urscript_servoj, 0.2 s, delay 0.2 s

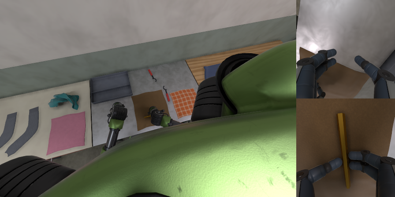R joints -44 -38 122 -36 -63 -115, 244 -141 3, 0 0 -100, -98 17 0, 12, tips 0 -15 128, 12 14 130, -12 14 130. L joints -39 -20 128 -29 -80 -133, 341 80 101, 0 0 -100, 98 17 0, 40, tips 0 29 145, 12 -28 147, -12 -28 147. Torso joints 680. Base. Head -24 67. Camera 83 -24 861, 35 -16 -92, -40 -91 0
servoj([-0.7747, -0.6692, 2.1235, -0.6286, -1.0943, -1.9990]) # right
rq_move(231) # right
set_thumb([0.000, -0.015, 0.128]) # right
set_index([0.012, 0.014, 0.130]) # right
set_middle([-0.012, 0.014, 0.130]) # right
servoj([-0.6731, -0.3513, 2.2294, -0.5101, -1.3945, -2.3273]) # left
rq_move(175) # left
set_thumb([0.000, 0.029, 0.145]) # left
set_index([0.012, -0.028, 0.147]) # left
set_middle([-0.012, -0.028, 0.147]) # left
set_torso([0.680])
set_base([0.000, 0.000, 0.0000])
set_head([-0.4153, 1.1756])

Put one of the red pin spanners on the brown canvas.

rq_move(191) # right
set_thumb([0.000, -0.025, 0.129]) # right
set_index([0.012, 0.023, 0.130]) # right
set_middle([-0.012, 0.023, 0.130]) # right
set_base([0.000, 0.000, 0.0001])
set_head([-0.4135, 1.1727])
